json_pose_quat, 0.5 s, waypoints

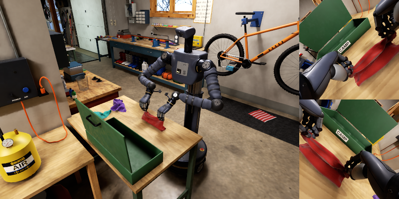R 487 -89 107, 12 6 -99, 97 20 13, 0, tips 18 47 122, 24 58 127, 5 51 123, -13 49 122, -28 51 109. L 486 97 106, 11 -5 -99, -97 21 -12, 0, tips 18 -45 121, 24 -58 126, 4 -51 124, -13 -49 122, -28 -52 109. Base. Camera 1371 953 926, -59 -66 -46, -74 68 -2
{"right": {"position": [0.487, -0.089, 0.107], "rotation": [0.026, 0.628, 0.776, 0.061], "gripper": 0.000, "thumb": [0.018, 0.047, 0.122], "index": [0.024, 0.058, 0.127], "middle": [0.005, 0.051, 0.123], "ring": [-0.013, 0.049, 0.122], "little": [-0.028, 0.051, 0.109]}, "left": {"position": [0.486, 0.097, 0.106], "rotation": [0.028, -0.626, 0.778, -0.056], "gripper": 0.000, "thumb": [0.018, -0.045, 0.121], "index": [0.024, -0.058, 0.126], "middle": [0.004, -0.051, 0.124], "ring": [-0.013, -0.049, 0.122], "little": [-0.028, -0.052, 0.109]}, "base": [0.000, 0.000, 0.000]}

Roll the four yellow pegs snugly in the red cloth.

{"right": {"position": [0.478, -0.088, 0.106], "rotation": [0.030, 0.627, 0.776, 0.064], "thumb": [0.018, 0.066, 0.112], "index": [0.020, 0.039, 0.119], "middle": [0.004, 0.048, 0.122]}, "left": {"position": [0.476, 0.097, 0.104], "rotation": [0.029, -0.626, 0.777, -0.063], "thumb": [0.018, -0.063, 0.113], "index": [0.020, -0.040, 0.119], "middle": [0.005, -0.048, 0.122]}}
